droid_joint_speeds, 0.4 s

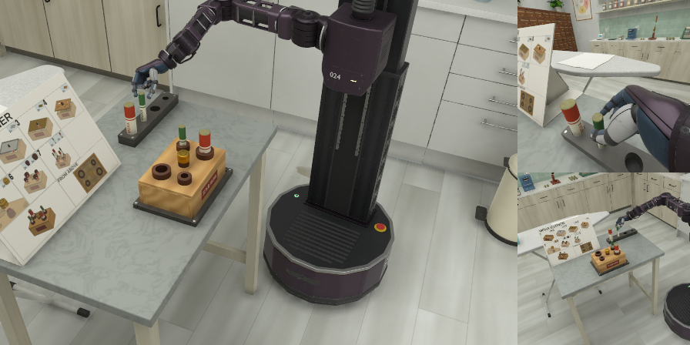R joints 85 98 -91 108 -138 47 -61, 472 -509 117, 66 20 -72, 30 -95 0, 17, tips 13 18 105, 13 59 106, 5 36 62, -8 34 56, -18 33 50. Torso joints 555. Base. Camera 1599 446 996, -70 -34 -63, -47 88 5

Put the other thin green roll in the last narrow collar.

[-0.01, -0.03, -0.01, -0.02, -0.03, -0.01, 0.04, 0.93, 0.000, 0.013, 0.000, 0.003, -0.020, 0.000, 0.000, 0.000, 0.000, 0.000, 0.000, 0.000, 0.000, 0.000, 0.000, 0.000, 0.000, 0.000, 0.000]
